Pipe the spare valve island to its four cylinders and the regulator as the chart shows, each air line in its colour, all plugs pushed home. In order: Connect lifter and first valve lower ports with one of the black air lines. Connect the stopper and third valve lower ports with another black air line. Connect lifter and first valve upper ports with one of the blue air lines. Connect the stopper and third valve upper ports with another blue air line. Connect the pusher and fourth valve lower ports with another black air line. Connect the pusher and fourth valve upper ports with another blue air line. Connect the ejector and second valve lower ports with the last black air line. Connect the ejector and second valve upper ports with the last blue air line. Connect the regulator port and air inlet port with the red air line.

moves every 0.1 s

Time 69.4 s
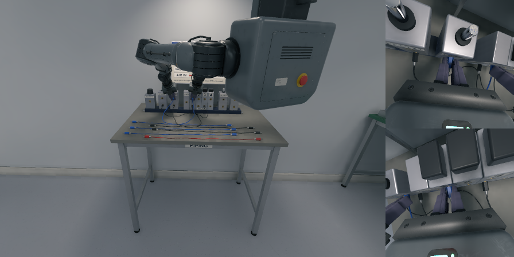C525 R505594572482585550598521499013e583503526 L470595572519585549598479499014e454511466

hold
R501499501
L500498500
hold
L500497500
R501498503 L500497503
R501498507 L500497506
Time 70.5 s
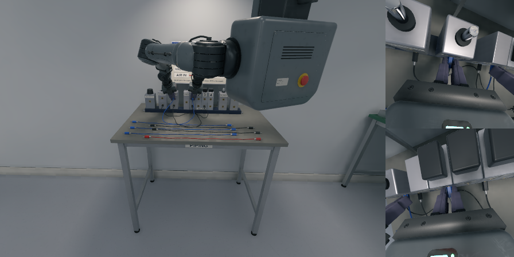C525 R505594572483586548598520499013e583503526 L470595572520586548598478499014e456510468

R500498506 L500497506
R500500501 L500499500
R501500500 L500499499
R501500500
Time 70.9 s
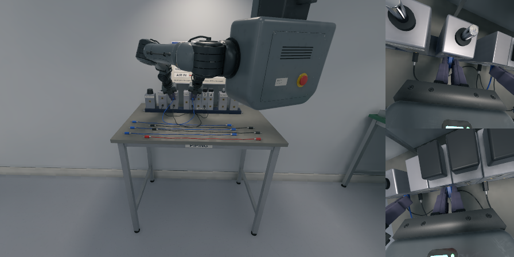C525 R505594572482585550598521499013e583503526 L470595572519585549598479499014e454511466

hold
hold
R501500501500500500515 L500499500501500500514
R501500500500500500512 L500499500501500500512
hold
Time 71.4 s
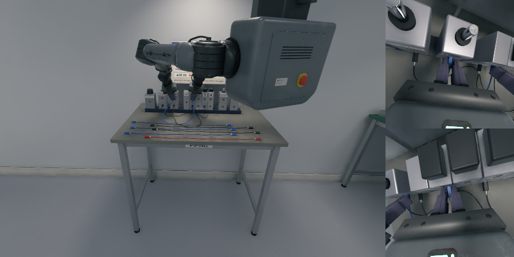C525 R505594572482585550598521499014e584503526 L470595572519585550598479499014e454511466

hold
hold
hold
R500498499 L500499498
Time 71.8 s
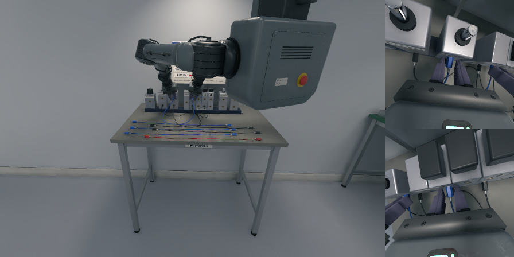C525 R505594572482585550598521499025e584503526 L470595572519584550598479499026e454511466

R501495496 L499496496
R503490489500502500500 L497490490499498500500
R506486481500506499500 L494484482499495501500
R513487473499512498500 L486484474499490501500
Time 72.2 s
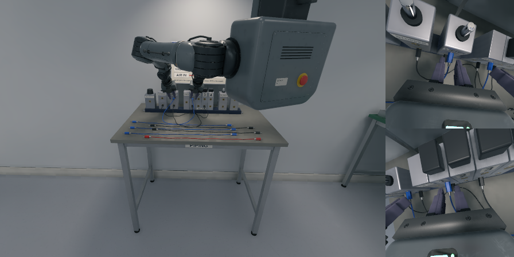C525 R507590567485585551598521495025e584500526 L468590567517585550598479502026e450508461

R523491466498518498500e495491495 L476488469498483502500
R533496463497523498500e494488494 L466493467497479502500e484490472
R542500463497526497500e493483491 L458497468497477502500e486492475
R546503464497527497500e493479489 L452500468497475503500e487496478
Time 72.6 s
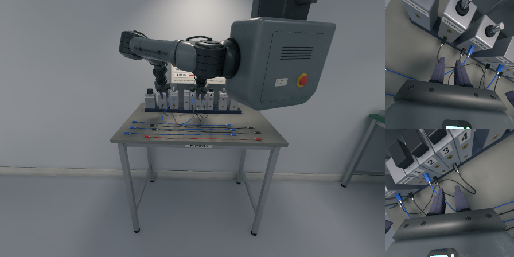C525 R520588552503587550591518463025e582494524 L454587554499587550593483532026e442504449

R548504464497527496500e494477489 L452501468497475503500e491498480
R549503464496527496500e495477489 L453501468497475503500e493498483
R548503463496528497500e497478489 L452500468497475503500e494498486
R547504464497528497500e498480490 L454501468497475503500e496499489
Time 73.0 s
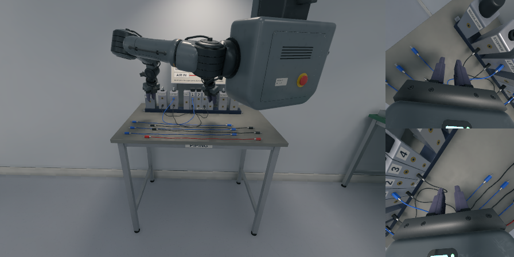C525 R541589535525588540570512429025e581484519 L432587540477588542575488566026e438503441

R544505465496527496500e501486494 L456503469497476503500e497500494
R537510470496527496500e500495497 L464509475497476503500
R526517479496527497500e498508502 L476518483497475503500
R515524487496527497500 L487528489497475503500
